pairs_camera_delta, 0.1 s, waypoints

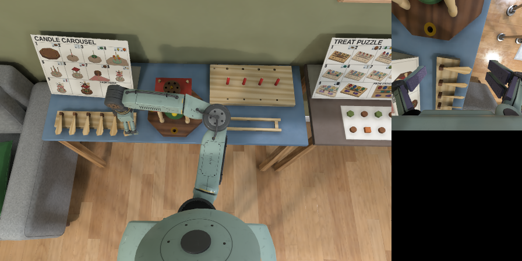R -275 -49 1204, 3 28 96, 11 95 -28, 120. Base. Camera 1236, 0 -33 -94

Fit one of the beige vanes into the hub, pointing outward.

position x=-31 y=+7 z=+27 rotation rx=+0.5 ry=+0.7 rz=+7.2 | base forward=+0 left=+0 turn_left=+0.0
